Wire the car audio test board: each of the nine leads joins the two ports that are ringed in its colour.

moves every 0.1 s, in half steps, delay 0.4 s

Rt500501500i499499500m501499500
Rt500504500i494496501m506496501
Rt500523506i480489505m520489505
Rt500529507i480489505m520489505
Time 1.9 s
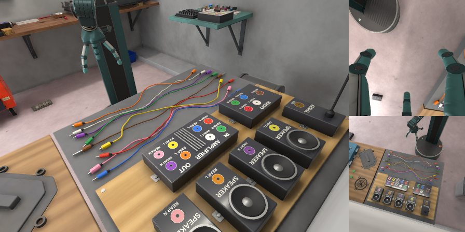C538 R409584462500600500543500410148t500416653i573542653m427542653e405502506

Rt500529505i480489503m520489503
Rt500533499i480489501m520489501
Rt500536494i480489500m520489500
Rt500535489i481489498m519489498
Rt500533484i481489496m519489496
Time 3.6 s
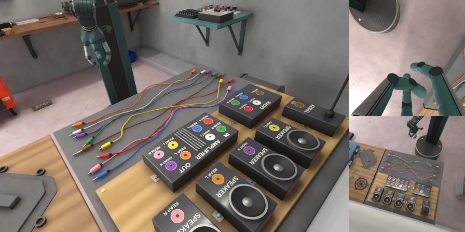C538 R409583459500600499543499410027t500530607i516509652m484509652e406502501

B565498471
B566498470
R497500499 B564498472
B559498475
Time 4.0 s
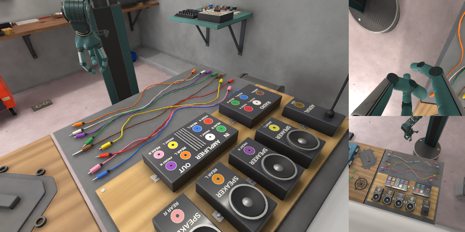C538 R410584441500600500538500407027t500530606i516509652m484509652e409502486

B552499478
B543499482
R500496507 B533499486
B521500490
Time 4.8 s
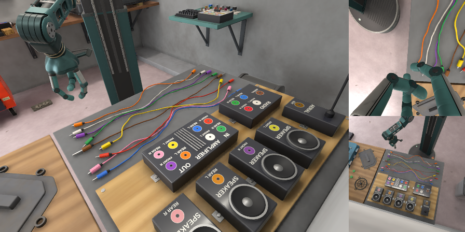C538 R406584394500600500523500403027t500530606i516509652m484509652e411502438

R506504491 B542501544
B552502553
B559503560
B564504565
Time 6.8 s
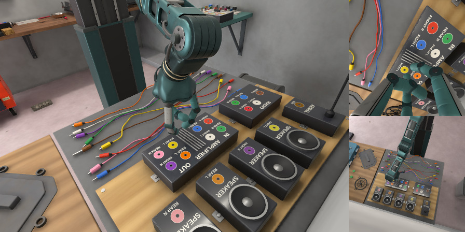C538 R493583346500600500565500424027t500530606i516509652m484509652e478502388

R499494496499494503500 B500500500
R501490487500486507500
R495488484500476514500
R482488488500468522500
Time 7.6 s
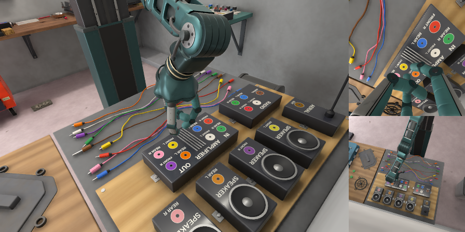C538 R492582344493600499574505433027t500530606i516509652m484509652e482498386

R448508520500456529500
R445504526500456529500
R442500536503456529500
R441498541505456530500
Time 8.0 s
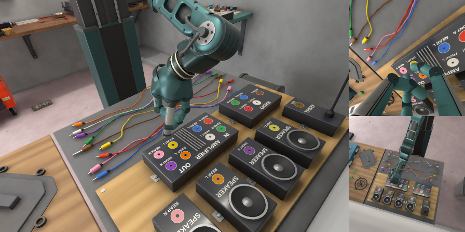C538 R483582344474596494589521459027t500530606i516509652m484509652e482505393

R439498545505456530500
R438500548507456529500
R435508547509456528500
R436520542509458528500
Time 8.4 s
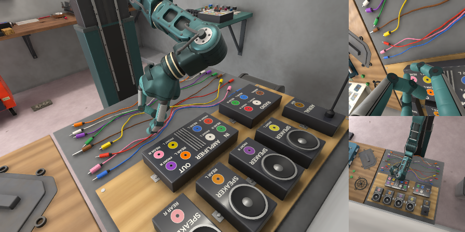C538 R473583349460591486591538486027t500530606i516509652m484509652e477515406

R444536527508464523500
R456546512508472516500
R469542504505482508500
R483530499502490503500
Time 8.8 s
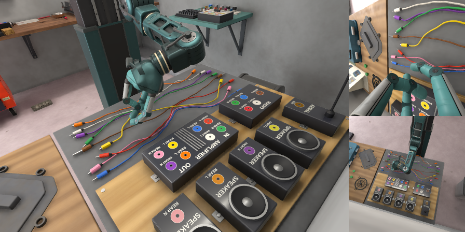C538 R457583359447581474579558521027t500530606i516509652m484509652e462526429

R493518500501494502500
R497508499
hold
R500500500
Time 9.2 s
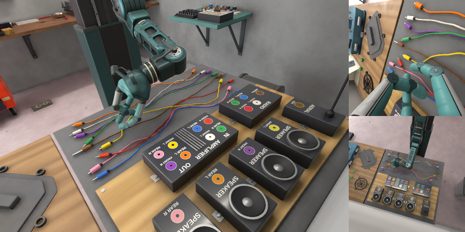C538 R449591362444577468567564537027t500529606i516509652m484509652e458527434

hold
hold
R488510493502492499500
R475520488502486499500
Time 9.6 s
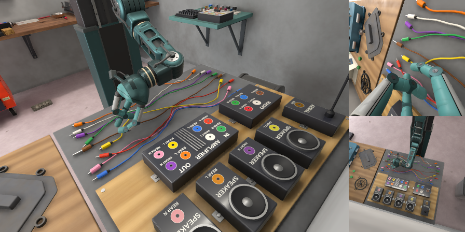C538 R448593362445576467566565539027t500530606i516509652m484509652e458527434

R468524488500482500500
R471524485498482501500
R473528484500484500500
R477532484500486500500
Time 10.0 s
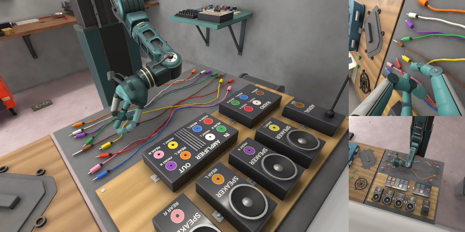C538 R445595360447577465564564542027t500530606i516509652m484509652e457527435

R484530487
R490524492
R495518496
R498512497
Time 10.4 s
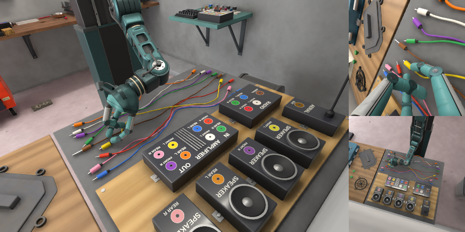C538 R440601357451577459559564550027t500530606i516509652m484509652e455527435

R498510501i502501502m498501502
R498510501i504502503m496502503
Ri505503504m495503504
Ri507504504m493504504
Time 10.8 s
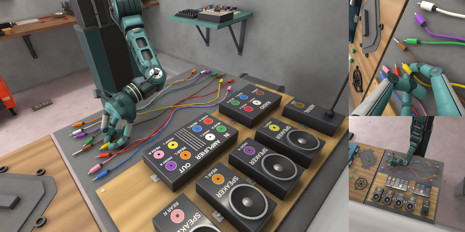C538 R439604355451576458558565550024t500530606i514508651m486508651e457527432

Ri494496501m506496501
Ri483490490m517490490
hold
Ri486492490m514492490
hold
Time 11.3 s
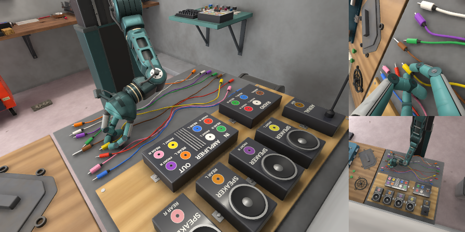C538 R439604355451576458558565550024t500529606i514508652m486508652e457527432

Ri487493492m513493492
Rt500500498
hold
hold
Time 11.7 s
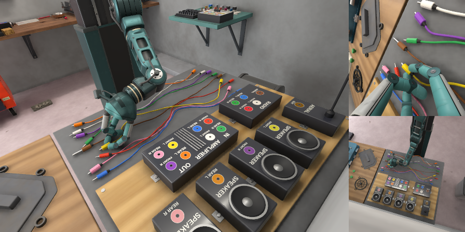C538 R439605355451576458558565550021t500529606i512507651m488507651e457527432

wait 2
R498498501503502498500
R500486500503504493500
R506466494505506485500t500500502
R518448491505508475500
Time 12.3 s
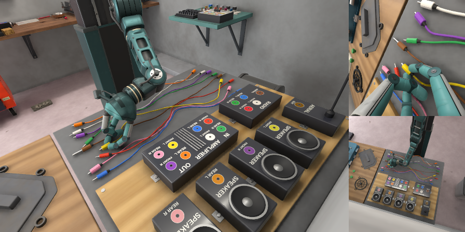C538 R439605355451576458558565550021t500529604i512507651m488507651e457527432

R533440485509512463500
R546440479511514452500t500500498
R556446473513514446500
R560454470515514447500
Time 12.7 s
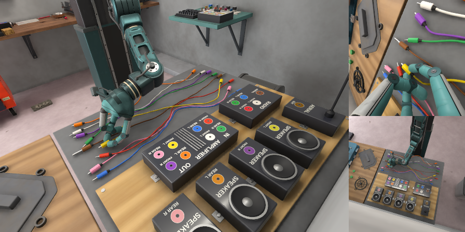C538 R440600354456581461565558549021t500529606i512507651m488507651e455527435

R561458472520514446500
R559460473520512446500
R557460474521512445500
R558458476523512447500
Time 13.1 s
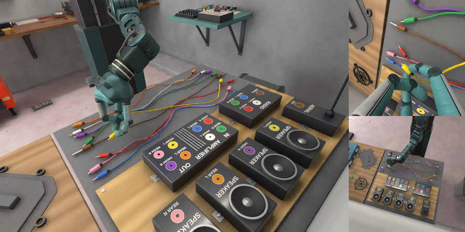C538 R452588350488596474587523545021t500529604i512507651m488507651e454527435

R557454477526512449500
R556454480529510450500
R554450481529508450500
R554450484529506450500
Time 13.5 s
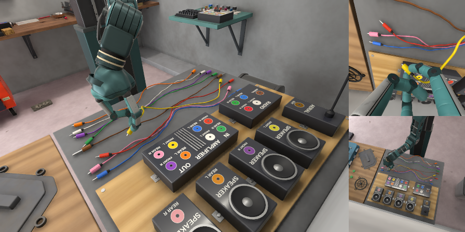C538 R466579345525596488591481537021t500530604i512507651m488507651e455525422

R549450487527506454500
R542454491526504459500
R533462495522502469500
R524472496515500478500
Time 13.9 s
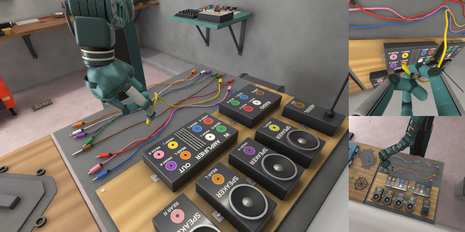C538 R479568341558581505579443523021t500529604i512507651m488507651e454520408

R512484497507500488500
hold
hold
R498500501500500500500
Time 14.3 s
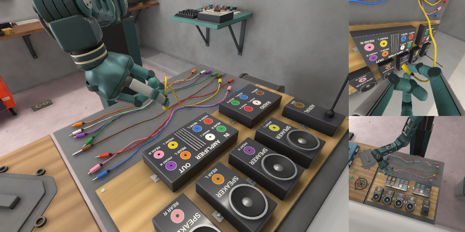C538 R487559340575564515563423511021t500530604i512507651m488507651e453516399

hold
R500506500
R502520499e500518500
R501536502e500536500
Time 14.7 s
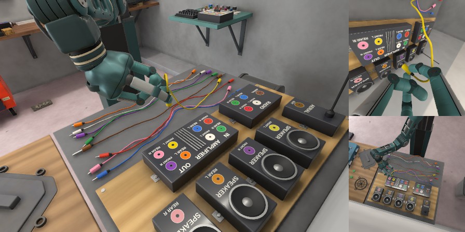C538 R487558340577562516562422510021t500529604i512507651m488507651e452515398

R501550502e500544500
R500550500e500542500
R500544500e500542500
R500542500e500542500
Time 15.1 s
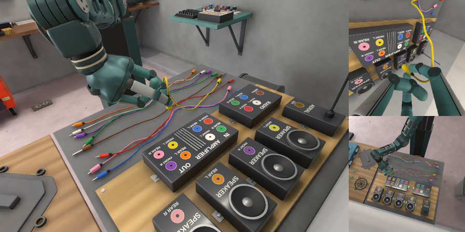C538 R487563340577562516562422510021t500529604i512507651m488507651e452519398

R500540500e500542500
R500542500e500542500
R500534500e499542498
R500520500e499534498
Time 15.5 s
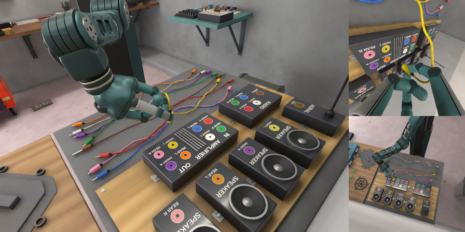C538 R487573340577562516562422510021t500530604i512507651m488507651e452528398

R500506500
hold
hold
hold
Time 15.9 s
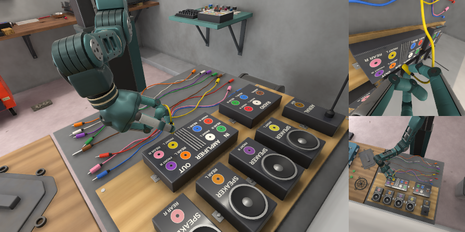C538 R487580340577562516562422510021t500529604i512507651m488507651e452535398

hold
R500516500
R500530500
R498528501
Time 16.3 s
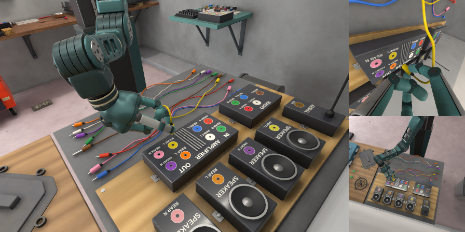C538 R487580340577562516562422510021t500529604i512507651m488507651e452537398

R500514500
R500506500
hold
hold
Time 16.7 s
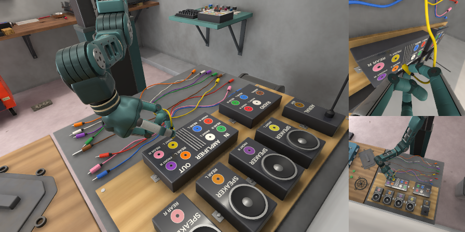C538 R487584340577562516561422510021t500529604i512507651m488507651e452537398

hold
Rt500500501i488493495m511494496
Ri484491489m516491489
Rt500500502m517490489
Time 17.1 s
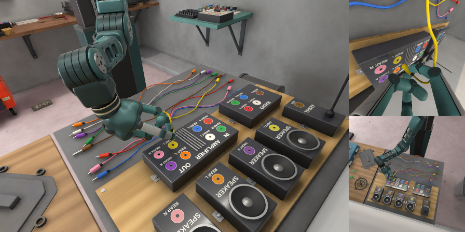C538 R487585340577562516562422510021t500529604i512507651m488507651e452537399

Ri485491489
Ri485492490
Ri486492491m517490488
Rt500500498
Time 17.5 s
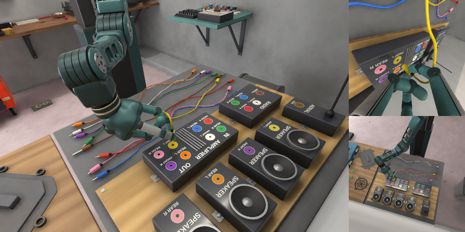C538 R487585340577562516562422510021t500530605i511506650m487507652e452537399

hold
hold
hold
hold
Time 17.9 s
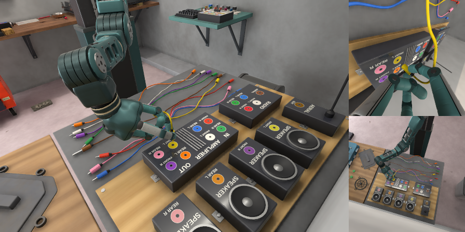C538 R487585340577562516562422510021t500530606i511506650m488507651e452537399

R498510501499500496500
R497518502500500493500
R497518502
R500514500
R500512500
R500508500
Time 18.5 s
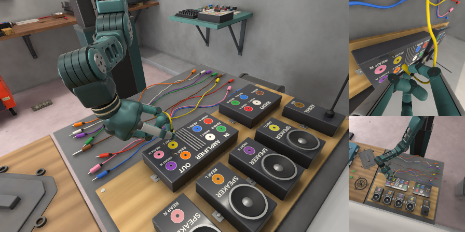C538 R487586340578561516560421510021t500530604i511506650m488507651e452537399

R500506500
hold
hold
hold
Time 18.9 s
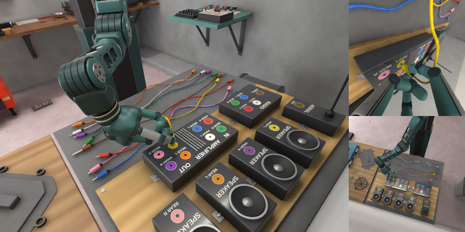C538 R487589340579560516559420510021t500529604i511506650m488507651e452537399

R500506500
R501510502
R503516501
R503520501
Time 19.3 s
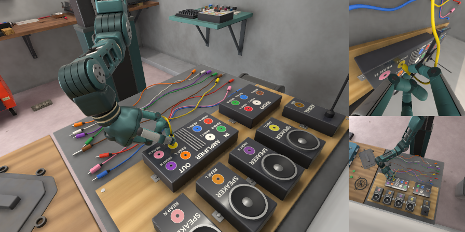C538 R487589340579560516559420510021t500530604i511506650m488507651e452537399

R503522501
hold
hold
R501512502
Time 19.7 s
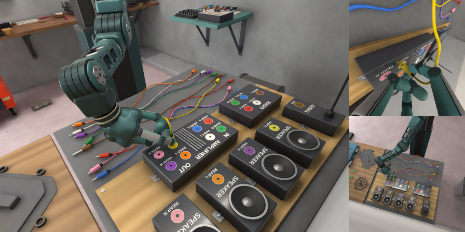C538 R487590340579559515559420510021t500529604i511506650m488507650e452536398

hold
hold
R501514502
R501518502
R501518502
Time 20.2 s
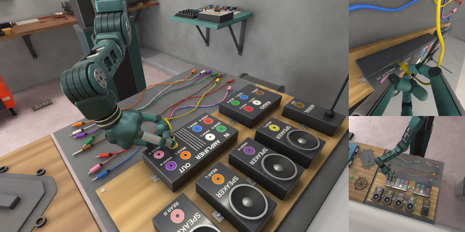C538 R487591340579559515558419511021t500530604i511506649m488507650e452536398

hold
R503508501
R502500503
hold
hold
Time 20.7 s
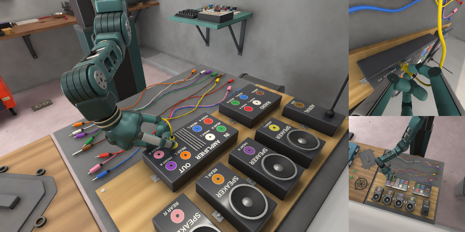C538 R487592340579559515558419510020t500529604i511506649m488507650e451536398

Ri502501498m499501498
Ri508505499m492505499
R503502501t500500501
Rt500500502i509505499m492505499
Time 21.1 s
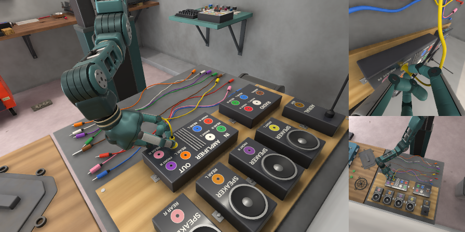C538 R487592340579560516559420510020t500530604i511506649m489507650e452537399

Ri502501501m497501501
Ri498499503m502499503
Ri494497502m506497502
Ri496498502m505497502
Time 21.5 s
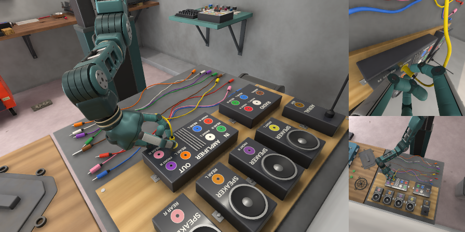C538 R487592340579560516559420510029t500530605i516509648m483510648e452537399

Ri498499502
Rm501499501
Rm500500501
hold
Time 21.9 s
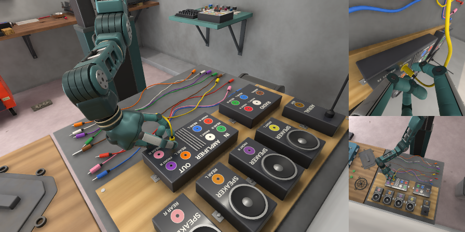C538 R487592340579560516559420510029t500530606i516509650m483510651e452537398

R498498501
R484490498
R465476494
R439442487499500513500
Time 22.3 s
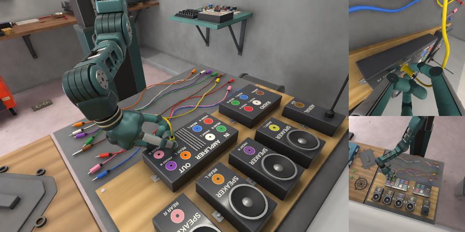C538 R487592340579560516559420510027t500529606i516509652m484509652e452537398

R426412486495502522500
R457408485497516509500
R506424491498532489500
R558452498503542479500
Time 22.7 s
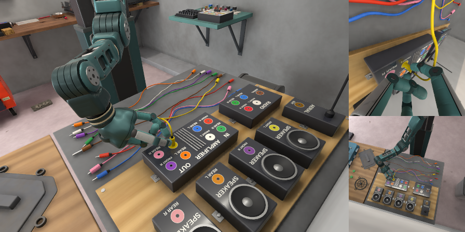C538 R480586339577563515562422510027t500530606i516509652m484509653e449536398

R594474505509544477500
R611488516516542477500
R613494526520538480500
R611498537526536481500
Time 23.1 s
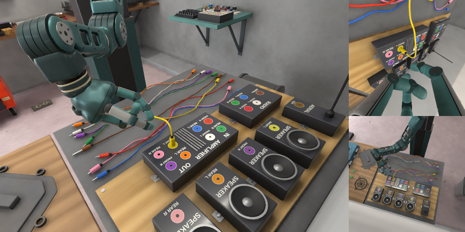C538 R479570336579561499561421499027t500530606i516509652m484509653e449538400

R607498547530534483500
R601500556534532487500
R594502563536530489500
R587504570539528491500
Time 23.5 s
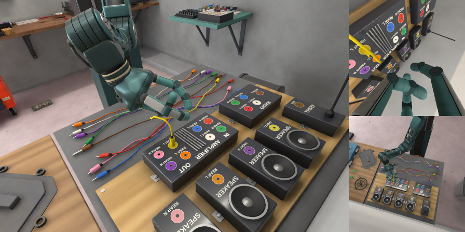C538 R503568341584551483545416471027t500530606i516509652m484509653e455542409

R577506577543528493500
R567506583547526495500
R557506587548524497500
R544508589550524500500
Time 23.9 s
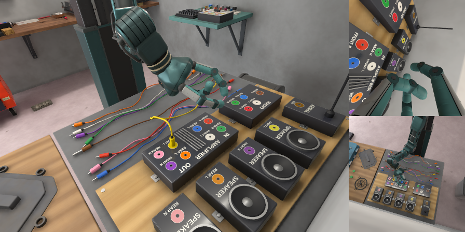C538 R521568352584549476530422445027t500530606i516509652m484509653e459544415

R532510589551522505500
R522510588552520509500
R514510587552518509500
R505512585551518512500
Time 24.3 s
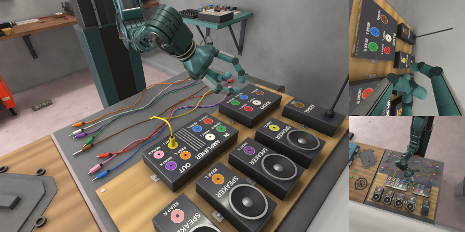C538 R536570373580557479514450415027t500529606i516509652m484509653e461547425

R499514582551518516500
R493516581551516519500
R489518579549514520500
R487520575549512523500
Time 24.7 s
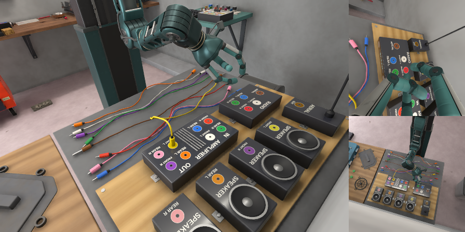C538 R539572389574567490504481402027t500530606i516509652m484509653e461548429

R486522574550512525500
R484524570548512526500
R485528568546510527500
R485534565547508529500
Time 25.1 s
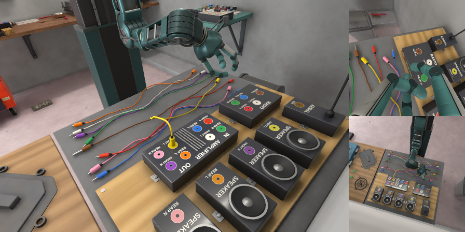C538 R537576409561579511491521403027t500529606i516509652m484509653e458548435

R486538559546506530500
R493540548539504527500
R499542534530504521500
R501536523522502515500
